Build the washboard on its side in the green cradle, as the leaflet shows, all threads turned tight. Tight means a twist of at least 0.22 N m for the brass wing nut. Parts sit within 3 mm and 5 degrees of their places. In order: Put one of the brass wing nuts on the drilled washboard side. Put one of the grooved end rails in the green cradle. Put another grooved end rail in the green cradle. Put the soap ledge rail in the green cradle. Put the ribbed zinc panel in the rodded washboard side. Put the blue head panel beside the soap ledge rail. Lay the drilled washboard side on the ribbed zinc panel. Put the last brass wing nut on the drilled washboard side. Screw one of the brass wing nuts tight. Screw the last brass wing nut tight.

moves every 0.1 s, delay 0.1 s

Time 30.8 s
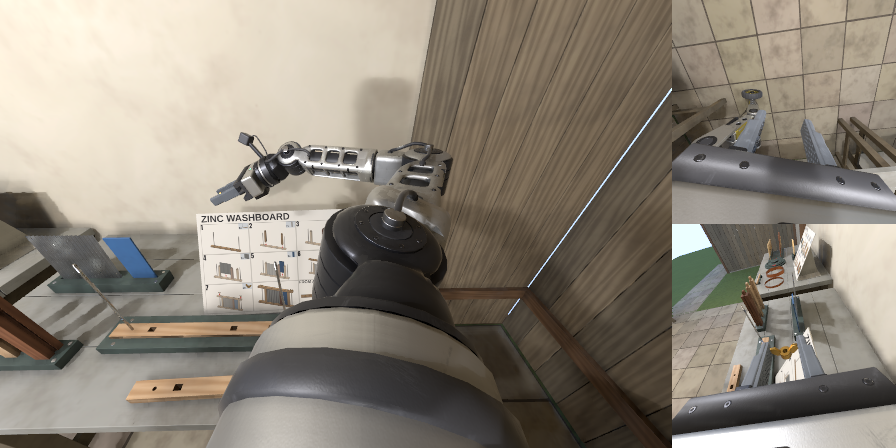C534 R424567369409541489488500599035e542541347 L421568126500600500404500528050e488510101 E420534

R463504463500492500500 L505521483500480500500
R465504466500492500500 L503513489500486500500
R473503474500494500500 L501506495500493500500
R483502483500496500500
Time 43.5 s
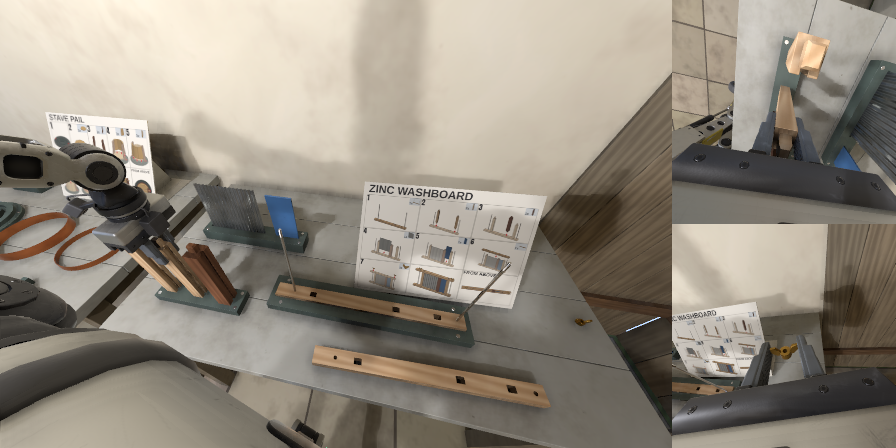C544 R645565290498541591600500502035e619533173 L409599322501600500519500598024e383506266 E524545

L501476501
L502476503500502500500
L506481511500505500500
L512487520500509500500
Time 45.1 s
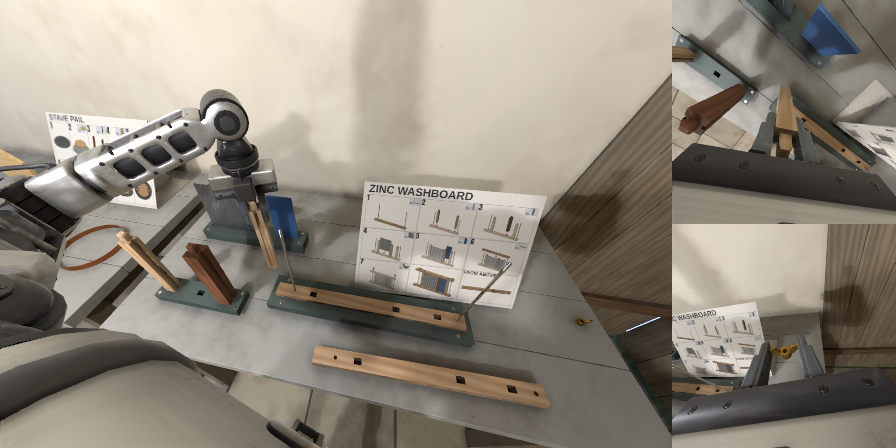C544 R645565290498541591600500502035e619533173 L461586336500600500598500520024e398550301 E524545

L551500491500530500500e533495528
L551500489500530500500e535491527
L552500487500530499500e539492525
L552499485500529499500e541491523
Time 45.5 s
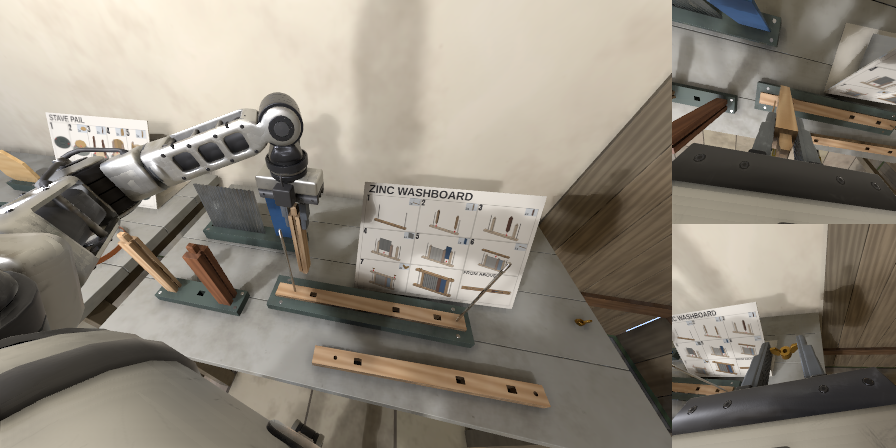C544 R645565290498541591600500502035e619533173 L483587332500600500597500474024e413550313 E524545

L552499484500528500500e543494520
L552500484500528500500e546489518
L552500483500529500500e548491514
L553499484500529499500e550497509
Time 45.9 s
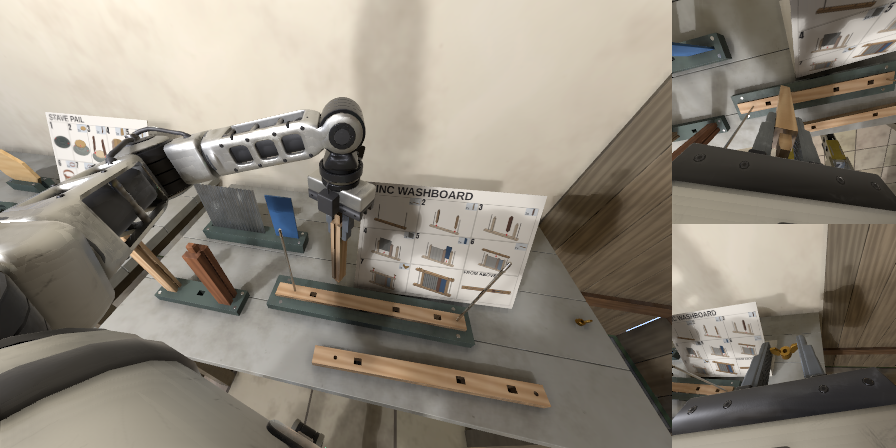C544 R645565290498541591600500502035e619533173 L505586325500600500577500436024e432546322 E524545

L553500484500528499500e552499505
L552500484500528500500
L552499484500528500500
L552500483500528499500
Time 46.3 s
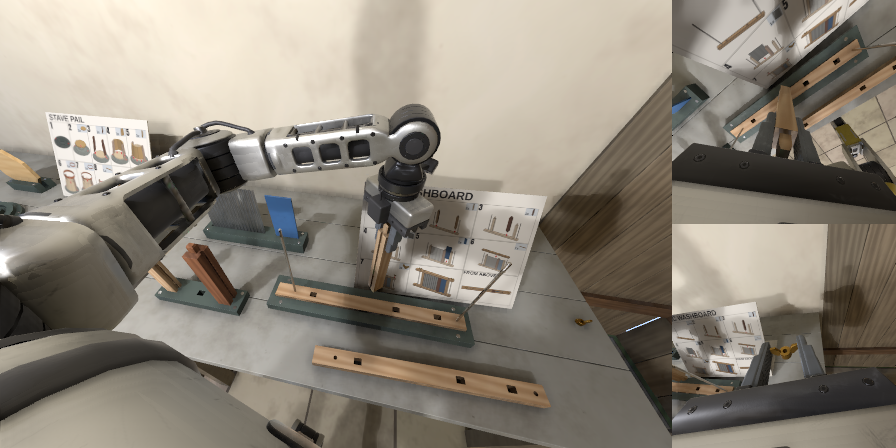C544 R645565290498541591600500502035e619533173 L528586318499600500544500410024e454544325 E524545

L552502482500528499500
L551504482500527499500
L548506481501525500500
L543507481501523500500
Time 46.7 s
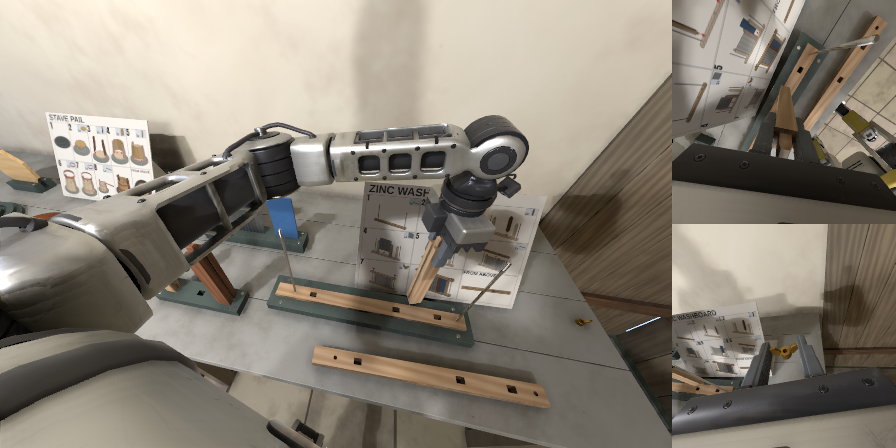C544 R645565290498541591600500502035e619533173 L552588310499600500500500400024e482543318 E524545

L533506484500517500500
L522504490500511499500
L511502496500505499500
L503501499
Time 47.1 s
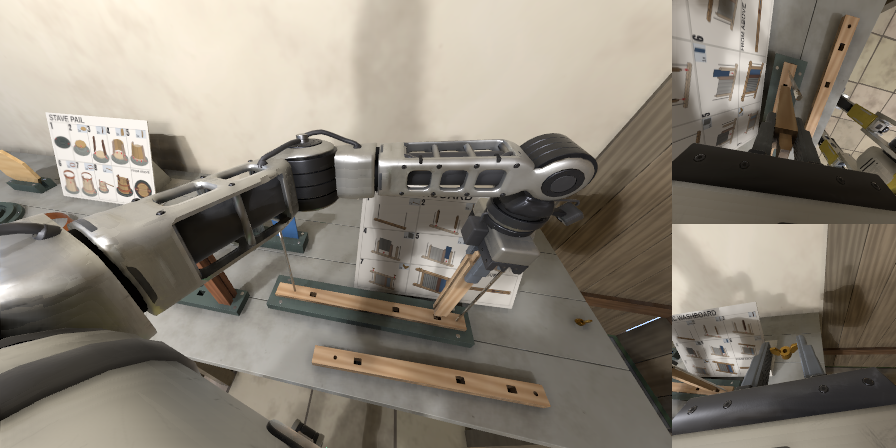C544 R645565290498541591600500502035e619533174 L562590305499600500481500402024e491543313 E524545

L500500499500500500500
hold
L500500500
L500502500
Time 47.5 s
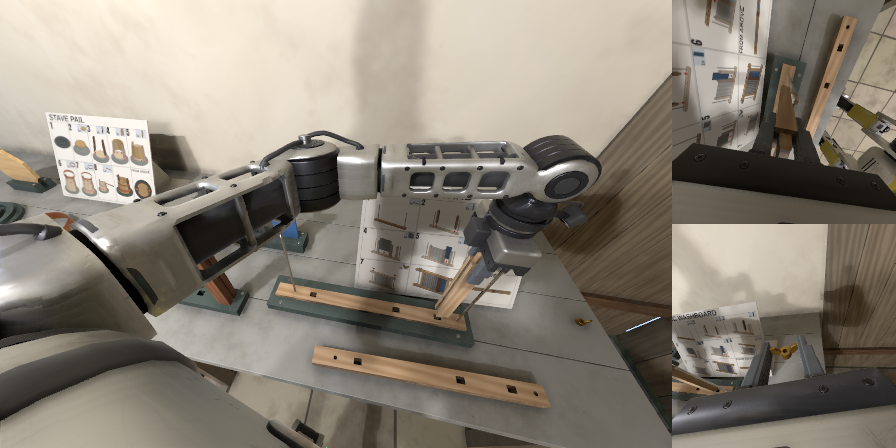C544 R645565290498541591600500502035e619533173 L563590305499600500481500402024e492543313 E524545

L500504500
L500505500
L500505501
L500505500
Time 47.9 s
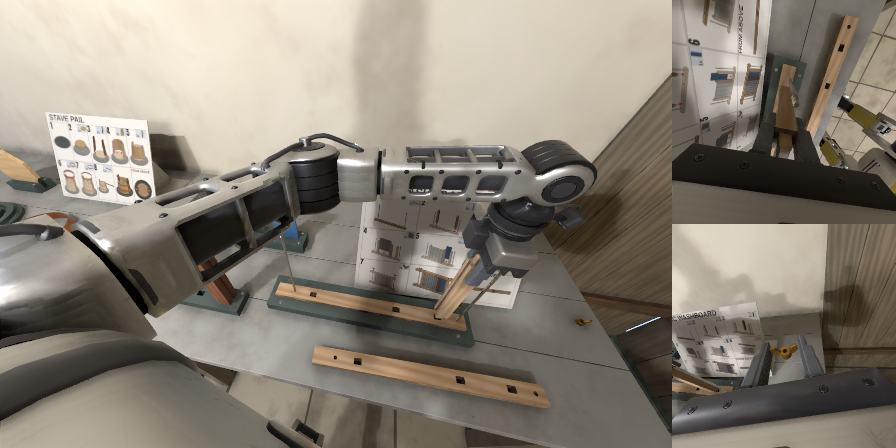C544 R645565290498541591600500502035e619533173 L563592305500600500481500402024e492544313 E524545

L500505500
L500505500
L500505500
L500505500e501500500
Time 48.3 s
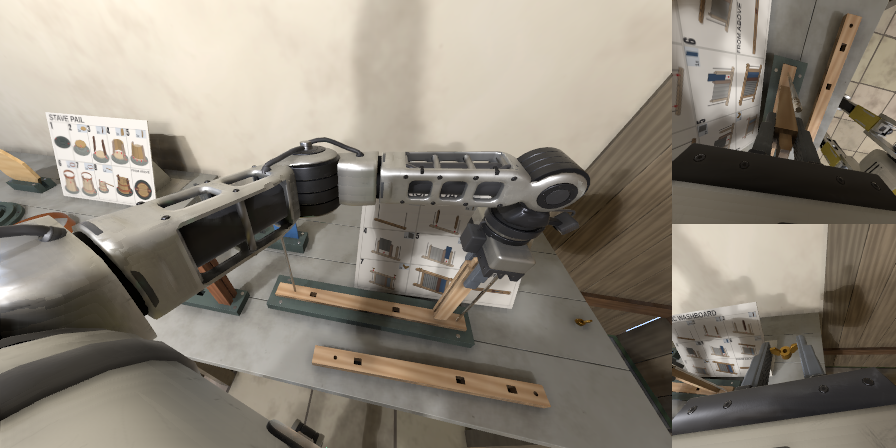C544 R645565290498541591600500502035e619533173 L563594305499600500481500402024e492545313 E524545

L500505500e501500500
L500504501
L500505500
L500505500
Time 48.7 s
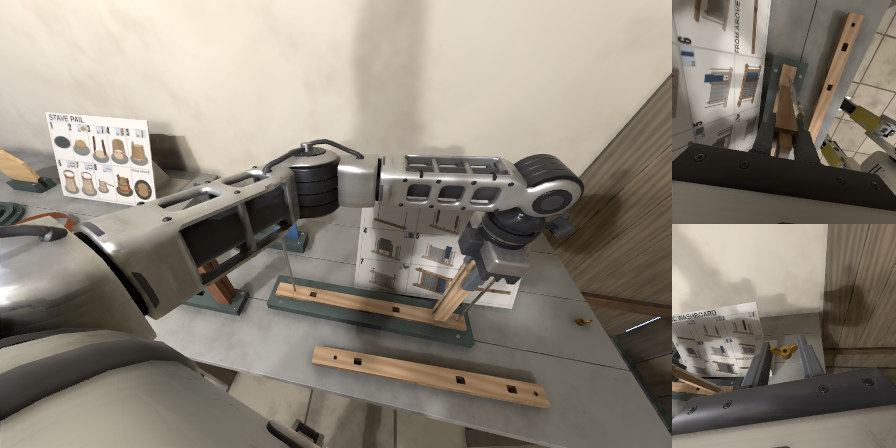C544 R645565290498541591600500502035e619533173 L563596305499600500481500402024e492545312 E524545

L500505500
hold
hold
L500499500500500500526
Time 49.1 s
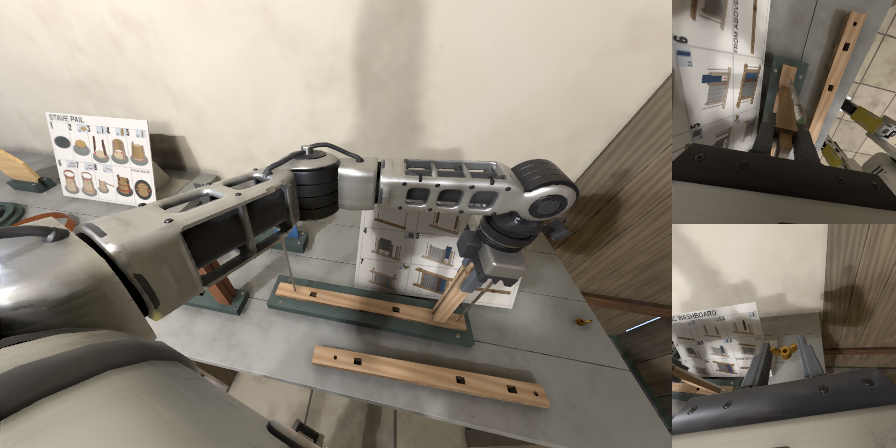C544 R645565290498541591600500502035e619533174 L563598305499600500481500402024e492546312 E524545

L500498500
hold
hold
hold
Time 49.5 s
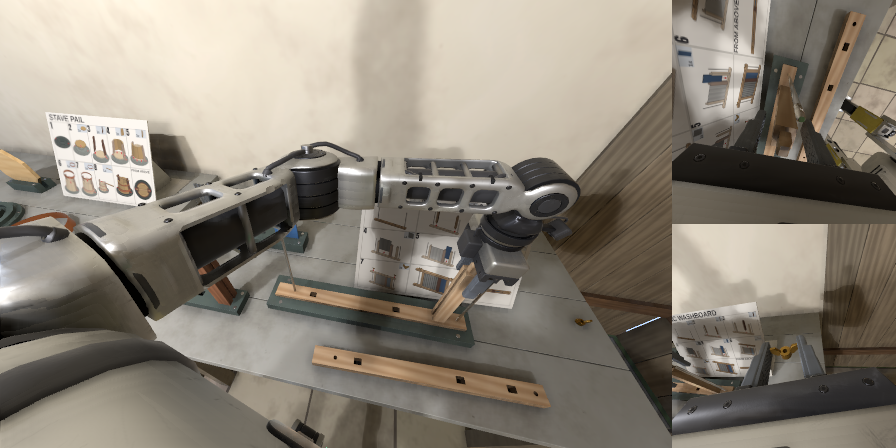C544 R645565290498541591600500502035e619533173 L563597305499600500481500402050e492546312 E524545

hold
hold
L500490500
L500479500
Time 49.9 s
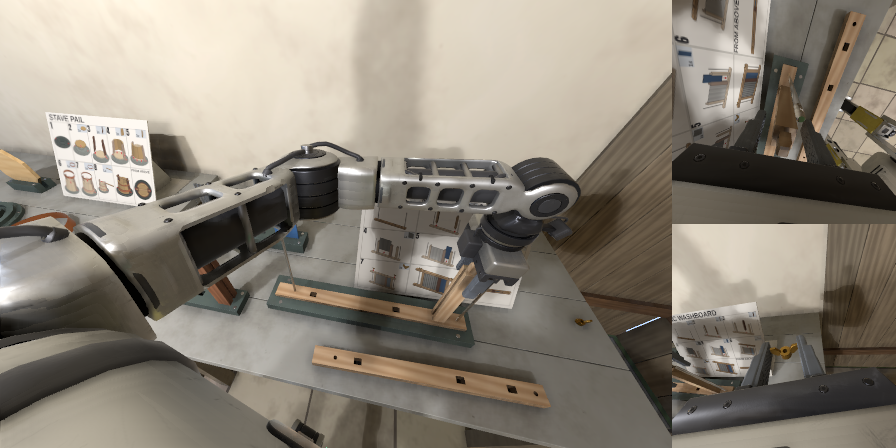C544 R645565290498541591600500502035e619533173 L563597305499600500481500402050e492546312 E524545

L500465500
L498456500
L491456501e496475506
L481464502e486476511
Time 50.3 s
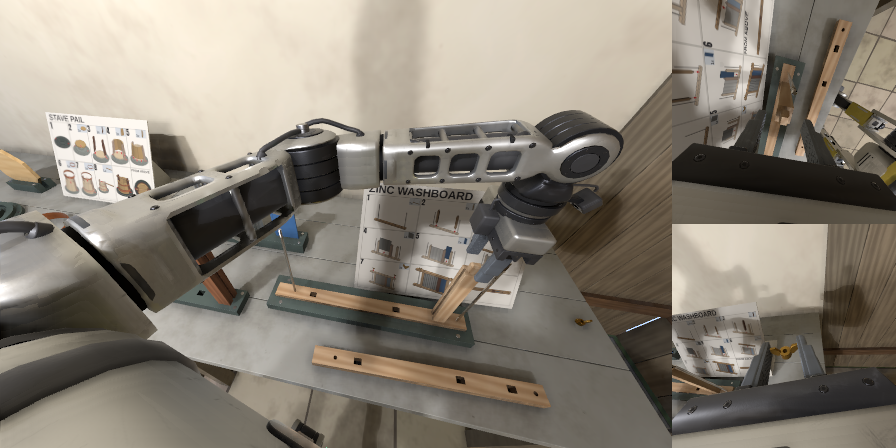C544 R645565290498541591600500502035e619533174 L562581305500600500481500402050e492539313 E524545

L465479504e468482519
L452493506e456491522
L445499507e447491521
L444500507e445494517
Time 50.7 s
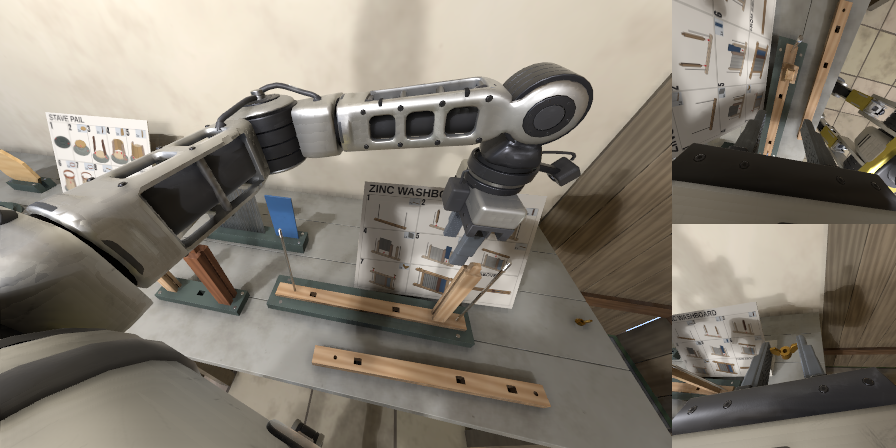C544 R645565290498541591600500502035e619533173 L543574307500600500481500402050e474531322 E524545

L444500506e446498512
L445501506
L445500507
L444500507
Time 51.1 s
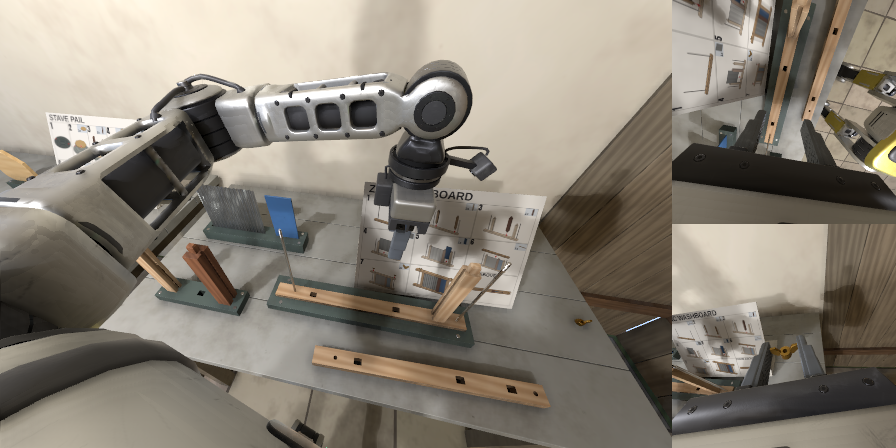C544 R645565290498541591600500502035e619533173 L520573310500600500481501402050e450531326 E524545

L444500507
L444500507
L444501506
L444501506
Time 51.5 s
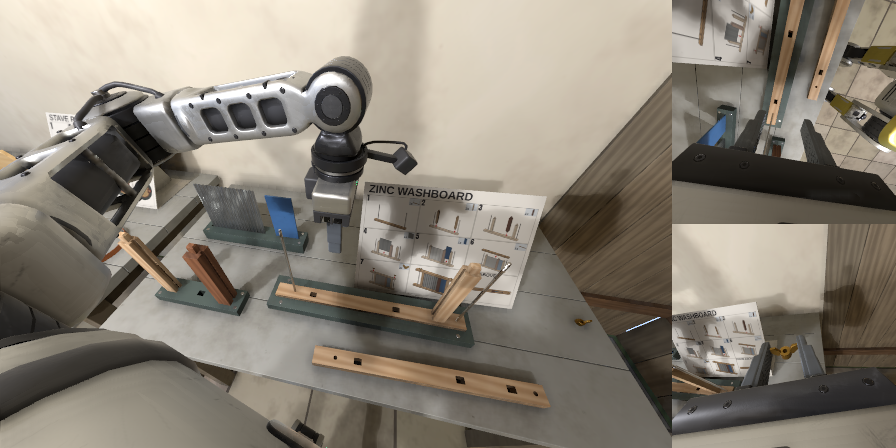C544 R645565290498541591600500502035e619533173 L496573313500600501481501402050e425533322 E524545

L445500507
L445500507
L445500507
L445501507
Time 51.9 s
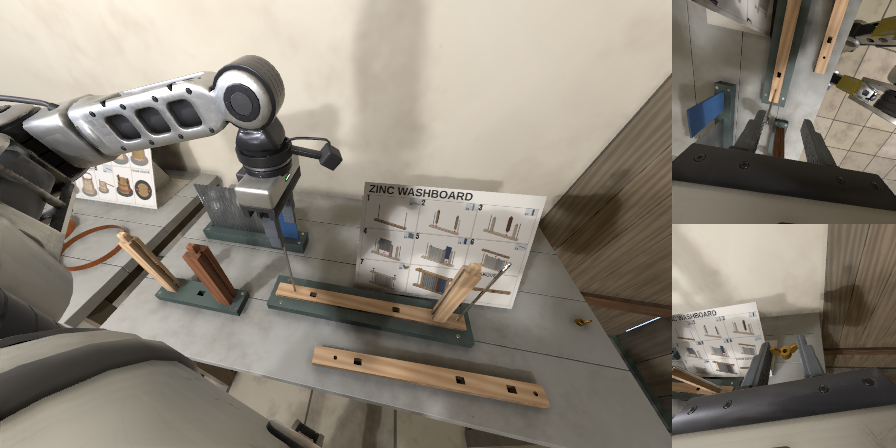C544 R645565290498541591600500502035e619533173 L475573315500600500481500402050e407533312 E524545

L445503506
L445504507
L445504507
L446505507
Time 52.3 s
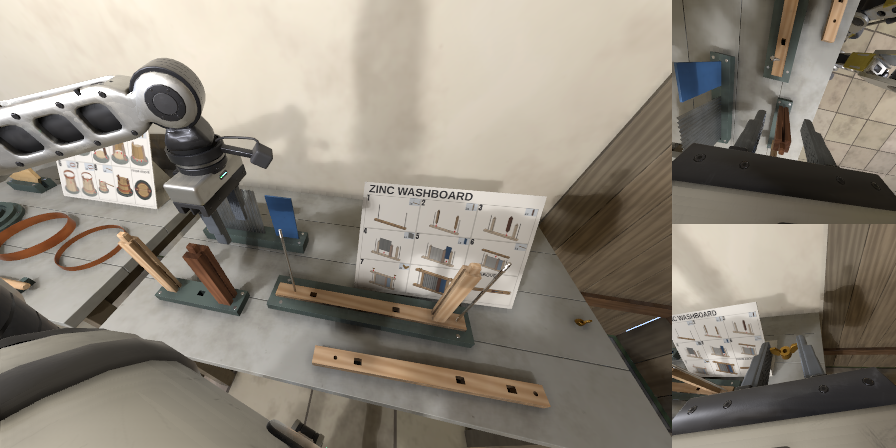C544 R645565290498541591600500502035e619533174 L451575318500600500481500402050e388531292 E524545

L446505507
L445506507e485495456
L445506507500500500500e489498460
L445505507
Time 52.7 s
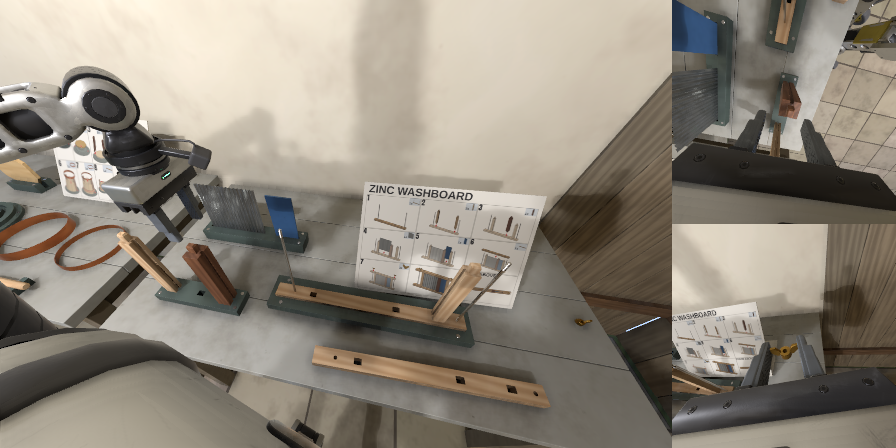C544 R645565290498541591600500502035e619533174 L428577321500600500481500402050e379528271 E524545

L445505507
L446506506
L448505506
L452505506
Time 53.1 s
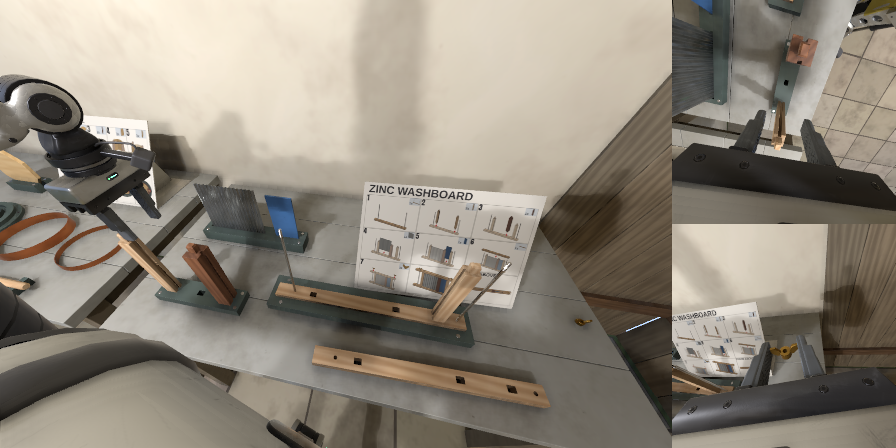C544 R645565290498541591600500502035e619533174 L404579324500600500481500402050e377526258 E524545

L463504505e499502492
L475502503
L488501502
hold
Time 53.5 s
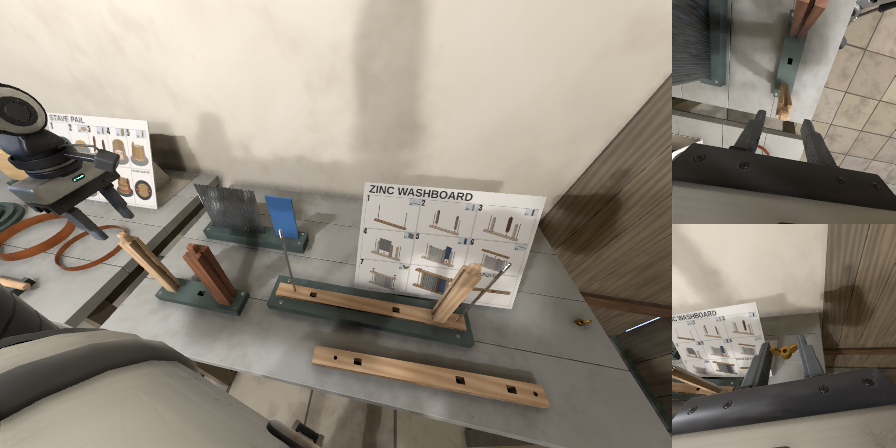C544 R645565290498541591600500502035e619533174 L390581326500600500481500402050e377527255 E524545

L500500500
hold
L500501500
L500506500
L500511500
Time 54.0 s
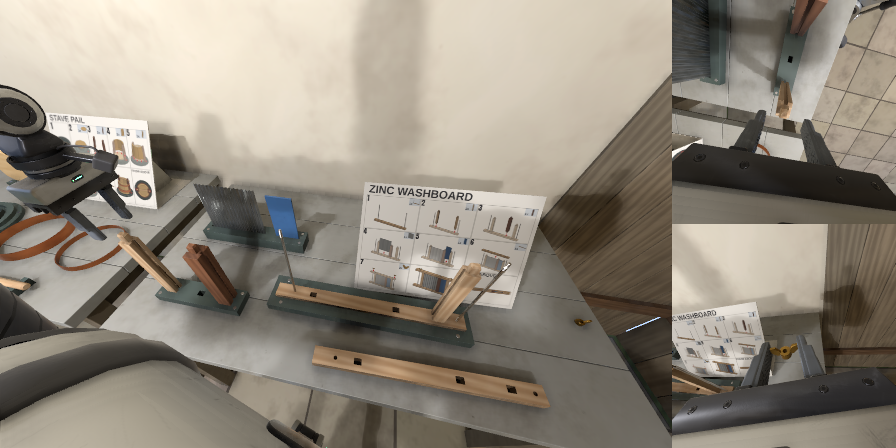C544 R645565290498541591600500502035e619533174 L390581326500600500481500402050e377527255 E524545

L500514500
L500515500
L500516500
L500516501
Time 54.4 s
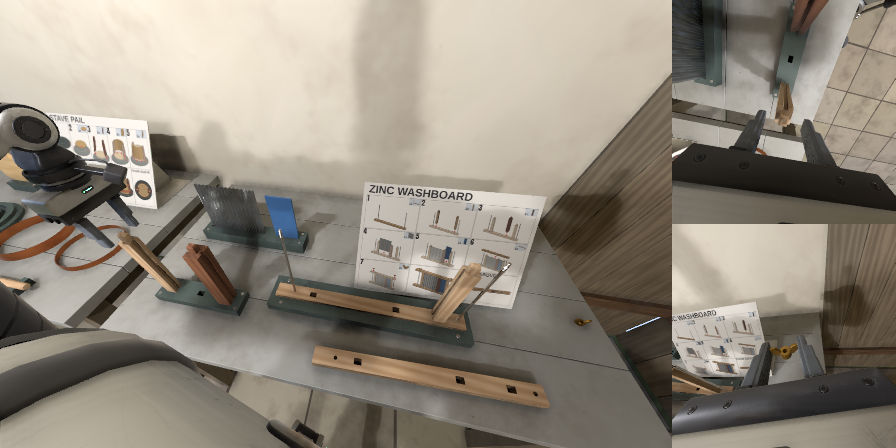C544 R645565290498541591600500502035e619533174 L390588326500600500481500402050e377526255 E524545

L500515501
L500515500
L500516499
L500516500
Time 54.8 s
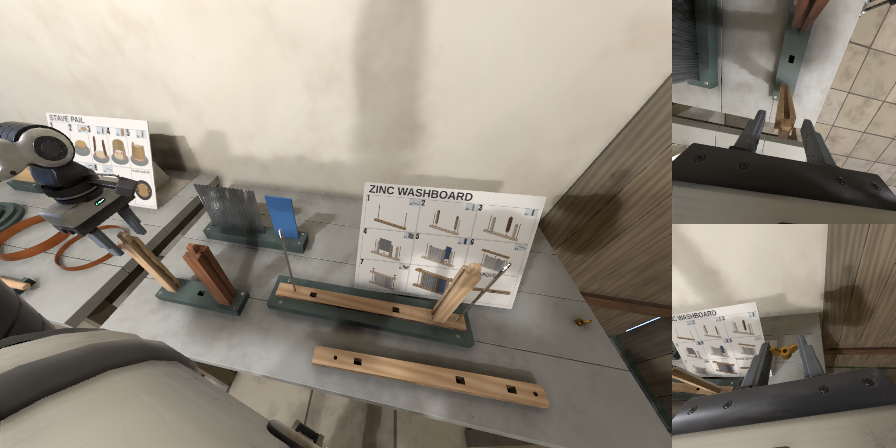C544 R645565290498541591600500502035e619533174 L390595326500600500481500402050e377526256 E524545

L500514500
L500512500
L500508499
hold
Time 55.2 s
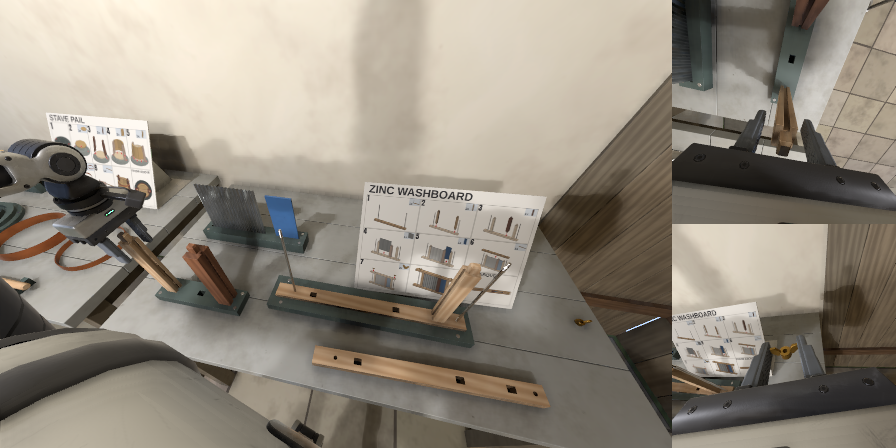C544 R645565290498541591600500502035e619533174 L390600326500600500481500402050e377526257 E524545

L500500500
L500499500500500500460
L500500500500500500460
L500500500500500500467
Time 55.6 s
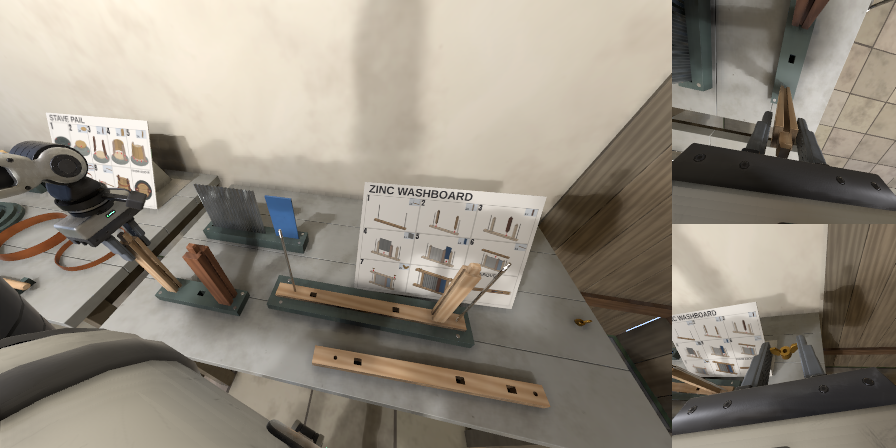C544 R645565290498541591600500502035e619533174 L390600326500600500481500402024e377526257 E524545

hold
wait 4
L500492500
L500483500e500502497
L501477501e500502496
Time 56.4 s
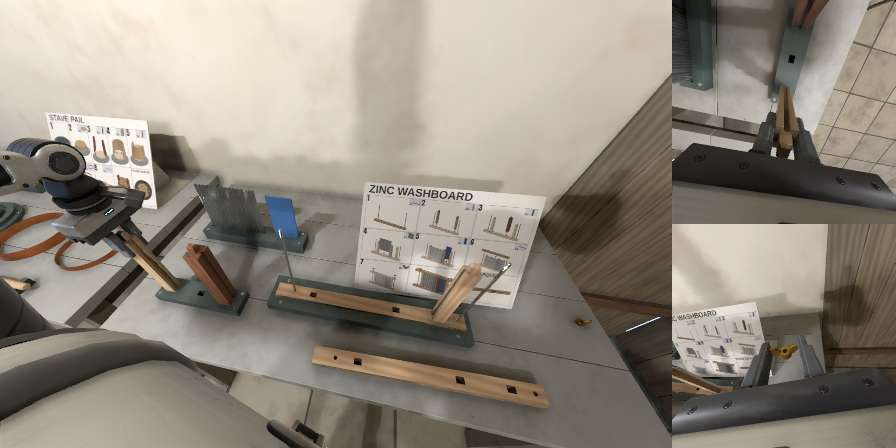C544 R645565290498541591600500502035e619533173 L390598326500600500481500402024e377526257 E524545

L503476502e500501499
L510480505e500501504
L518486510
L531493516
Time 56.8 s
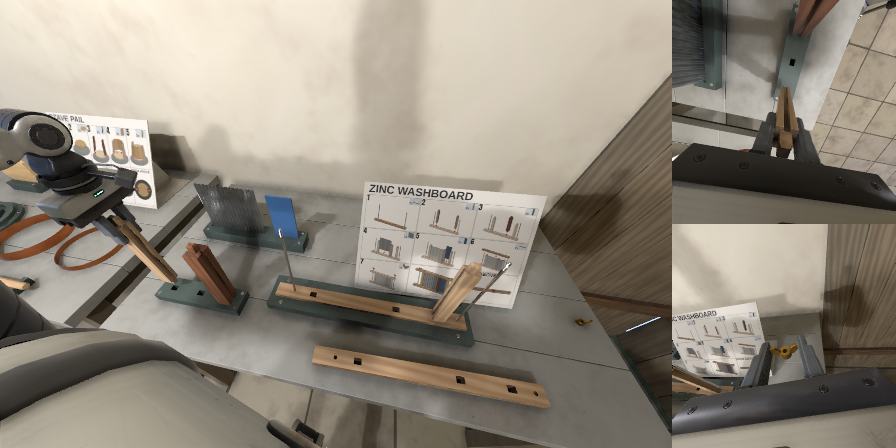C544 R645565290498541591600500502035e619533174 L394588328500600500481500402024e377527258 E524545

L542496522
L547498523
L548498522
L549498516
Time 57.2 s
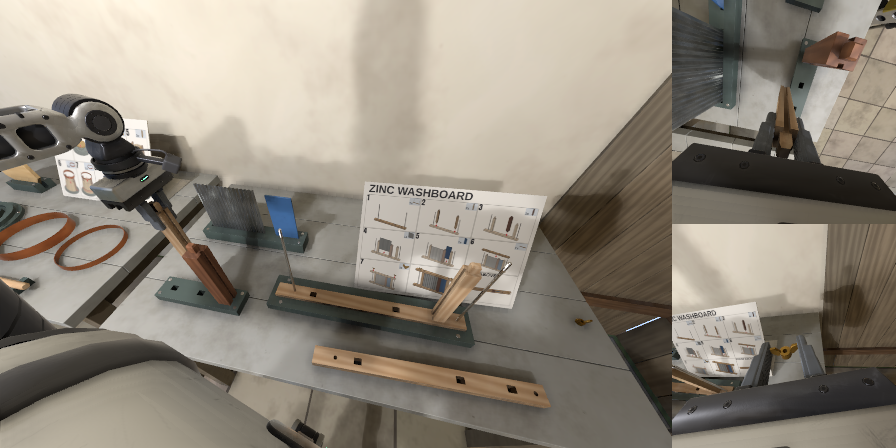C544 R645565290498541591600500502035e619533173 L410587336500600500481500402024e378528269 E524545

L550499509
L552499502
L553499496
L553500494
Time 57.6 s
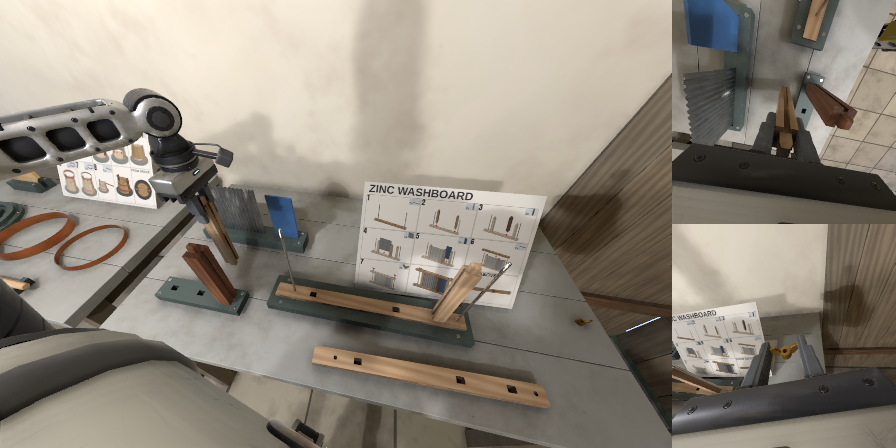C544 R645565290498541591600500502035e619533173 L432587339499600500481500402024e384531284 E524545

L552500494
L552500494e522504533
L553500493
L553499494
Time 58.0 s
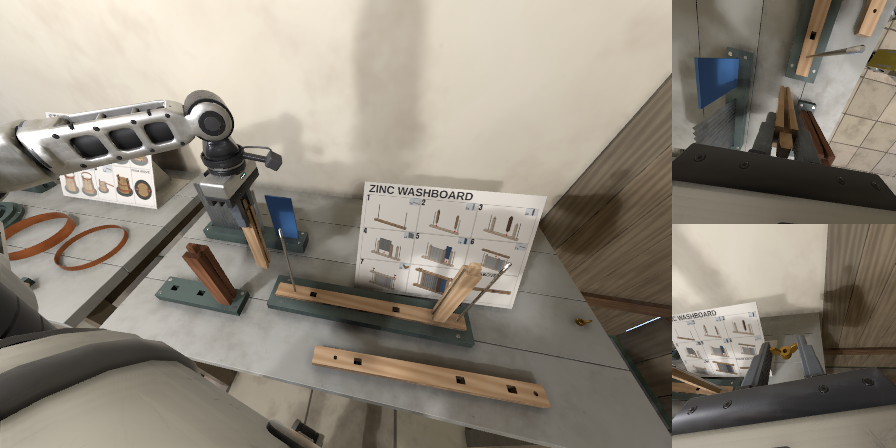C544 R645565290498541591600500502035e619533173 L455587336499600500481500402024e392534297 E524545

L553500493
L550501491
L546502487
L534505478e524502516
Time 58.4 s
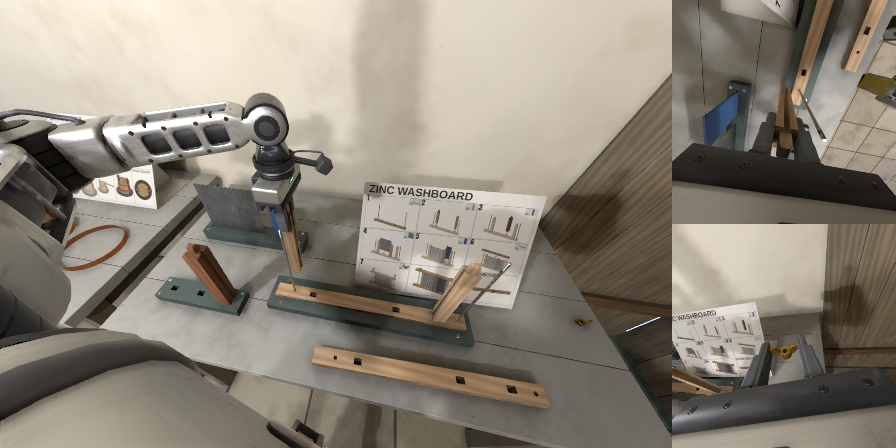C544 R645565290498541591600500502035e619533173 L479587332500600500481500402024e410537313 E524545

L521508469
L510508471
L505506479
L502503489
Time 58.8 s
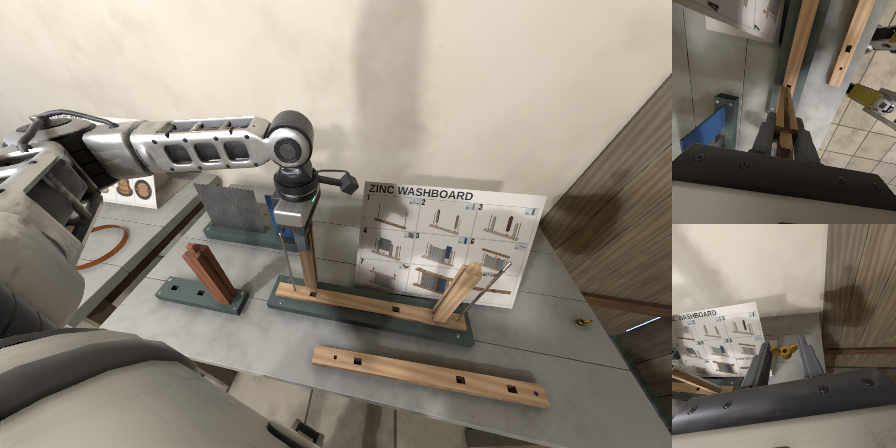C544 R645565290498541591600500502035e619533174 L485590321500600500481500402024e413538316 E524545

hold
hold
hold
L500501500
L500504500
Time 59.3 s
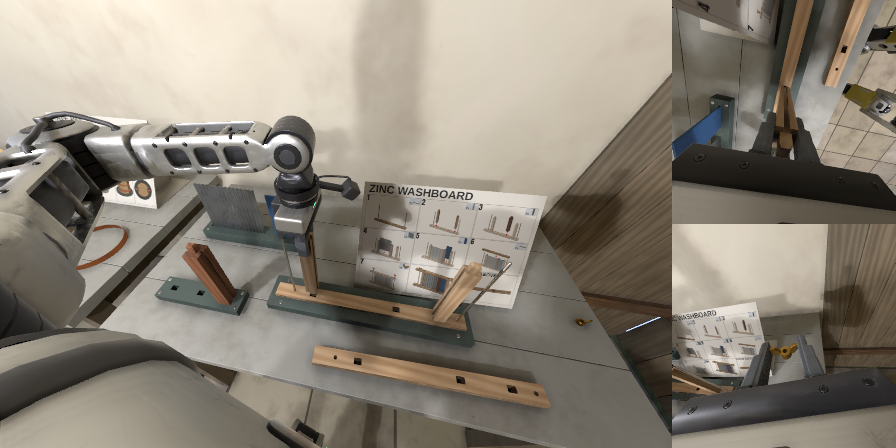C544 R645565290498541591600500502035e619533173 L485590320500600500481500402024e413538316 E524545

L500505500
L500505500
L500505500
L500505500
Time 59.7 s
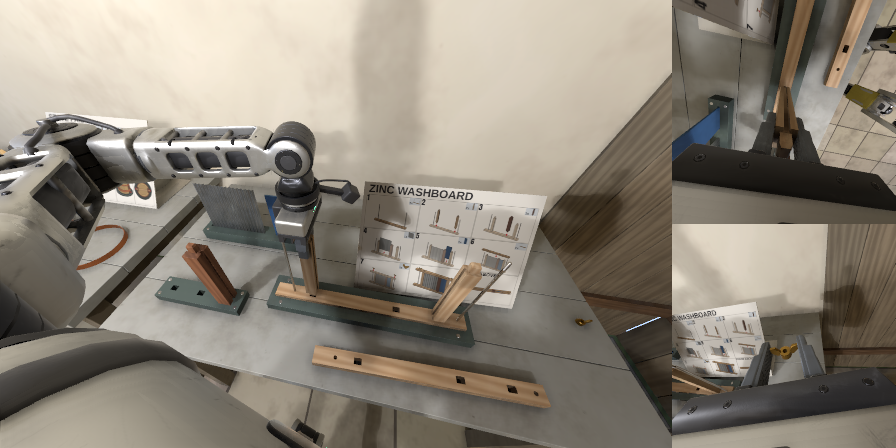C544 R645565290498541591600500502035e619533173 L485592320500600500481500402024e413539316 E524545

L500505500
L500505500
L500504500
L500504500
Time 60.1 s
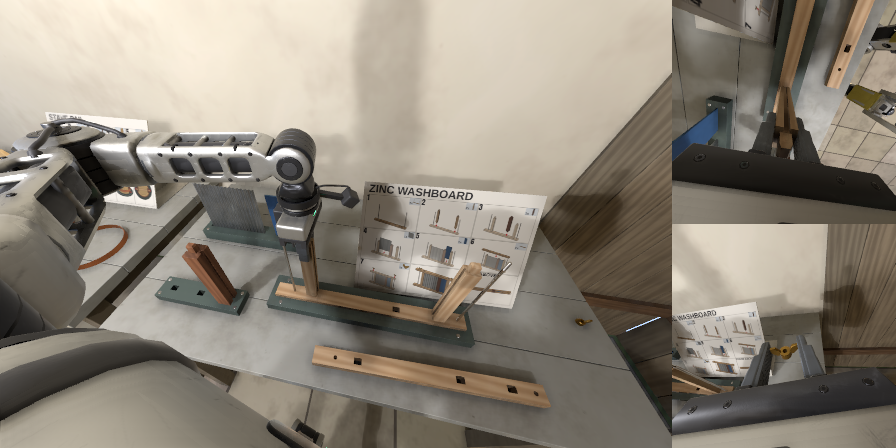C544 R645565290498541591600500502035e619533173 L485595320500600500481500402024e413540315 E524545

L500505500
L500505500
L500505500
L500504500
